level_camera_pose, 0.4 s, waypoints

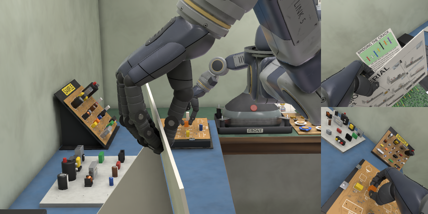R 83 450 1700, -5 100 0, -100 -5 6, 11, tips 16 35 124, 23 61 125, 7 60 125, -10 43 56, -22 42 51. L -5 153 521, 6 99 8, 100 -5 -7, 0, tips 15 -39 123, 20 -52 125, 4 -50 124, -13 -48 122, -28 -50 109. Base. Camera 531, -1 22 97, 100 3 0
R521612675495600500400495506011t500500500i500500500m500500500r500500500l500500500 L499538380506599508600495493000t500500500i500500500m500500500r500500500l500500500 B500500500

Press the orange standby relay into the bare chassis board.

R522617677496600501400496505000t501520493i498490496m499489495 Lt501466482i499524486m501508495r501505498
